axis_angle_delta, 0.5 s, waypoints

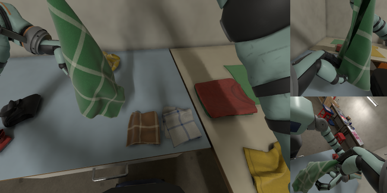R 452 98 514, 0 0 -100, -48 88 0, 0, tips 12 41 101, 18 44 104, 5 45 104. L 468 129 334, -66 -40 -64, -52 85 0, 30, tips 13 -18 105, 18 -61 105, 3 -61 105. Base. Head -5 38. Camera 228 -6 566, 57 -7 -82, -8 -100 3

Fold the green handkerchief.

right position: 0.0 0.0 0.0; rotation: 0.05 0.17 0.98 0.1; gripper: 0.0; thumb: 0.5 2.1 -1.3; index: -0.1 -1.6 -0.9; middle: 0.0 -0.9 -0.4
left position: 0.0 0.0 0.0; gripper: 2.4; thumb: 0.0 -0.6 -0.1; index: 0.0 0.5 -0.1; middle: 0.0 0.2 -0.1
base: 0.0 0.0 0.0
